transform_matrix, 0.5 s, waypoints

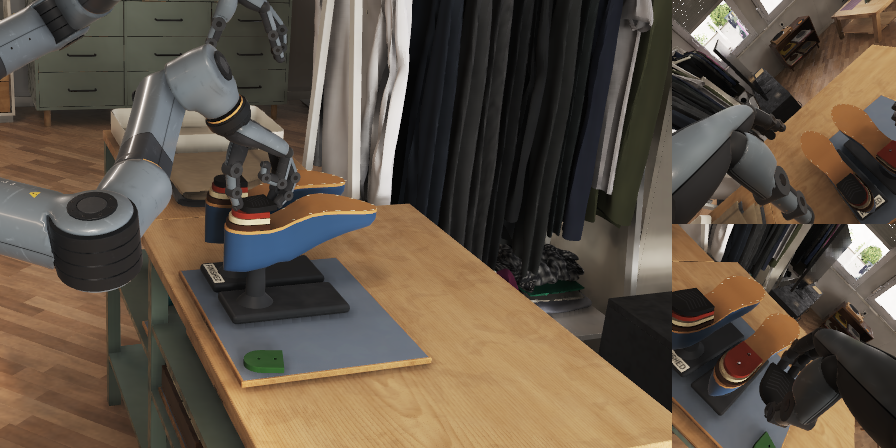R 568 -47 230, 0 0 -100, 95 31 0, 46, tips 17 15 123, 26 78 124, 6 78 125, -13 42 58. L 579 170 403, 0 0 -100, -100 0 0, 96, tips 17 13 122, 29 -106 123, 6 -107 125, -18 -107 121. Camera 287 -1422 729, 26 90 -36, 96 -26 7
right matrix: -0.308 0.951 0.000 0.568 0.951 0.308 -0.002 -0.047 -0.002 -0.001 -1.000 0.230; gripper: 0.046; thumb: 0.017 0.015 0.123; index: 0.026 0.078 0.124; middle: 0.006 0.078 0.125; ring: -0.013 0.042 0.058
left matrix: 0.001 -1.000 0.000 0.579 -1.000 -0.001 0.000 0.170 0.000 0.000 -1.000 0.403; gripper: 0.096; thumb: 0.017 0.013 0.122; index: 0.029 -0.106 0.123; middle: 0.006 -0.107 0.125; ring: -0.018 -0.107 0.121

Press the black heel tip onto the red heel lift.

right matrix: -0.113 0.994 -0.003 0.573 0.994 0.113 -0.001 -0.028 0.000 -0.003 -1.000 0.220; gripper: 0.032; thumb: 0.017 0.022 0.123; index: 0.026 0.075 0.124; middle: 0.006 0.075 0.124; ring: -0.013 0.041 0.059
left matrix: 0.001 -1.000 0.000 0.579 -1.000 -0.001 -0.001 0.170 0.001 0.000 -1.000 0.403
